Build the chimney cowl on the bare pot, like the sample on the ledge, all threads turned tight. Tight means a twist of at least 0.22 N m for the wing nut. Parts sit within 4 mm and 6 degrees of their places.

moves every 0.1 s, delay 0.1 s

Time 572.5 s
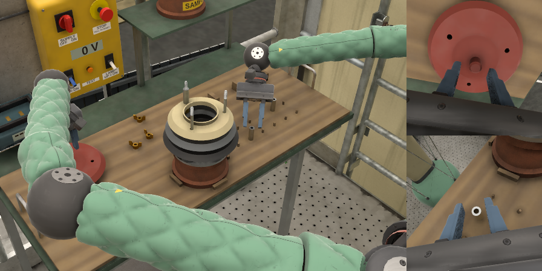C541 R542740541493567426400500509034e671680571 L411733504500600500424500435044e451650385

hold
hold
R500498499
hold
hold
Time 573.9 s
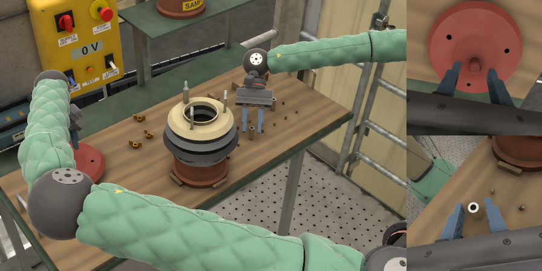C541 R542745541493567426400500509034e670683570 L411734504500600500424500435044e451651385

hold
R501499500500500500466
hold
hold
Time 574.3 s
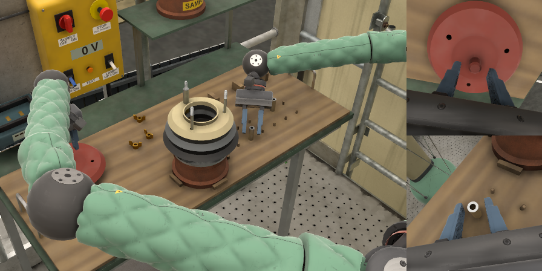C541 R542746541493567426400500509034e670683570 L411733503500600500424500435044e451651385

hold
hold
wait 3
R501486499
R500473499500501500500
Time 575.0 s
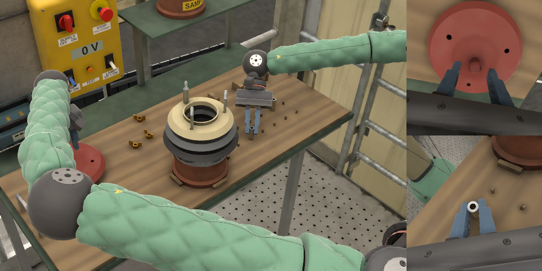C541 R542746541493567426400500509015e670683570 L411733504500600500424500435044e451651385

R497460496501506500500e500484501
R493453492501512500500e506480501
R489449489501515500500e506478501
R487450486500516500500e504481501
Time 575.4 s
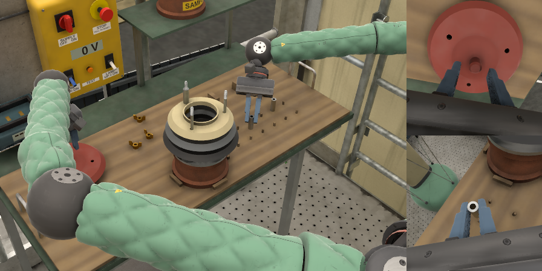C541 R541734539489568427401500515015e673676571 L411734504500600500424500435044e451650385

R486451484500517500500e503480499
R486449484500517501500e503474499
R486451483500517500500e500478499
R485447482500517500500e497473498
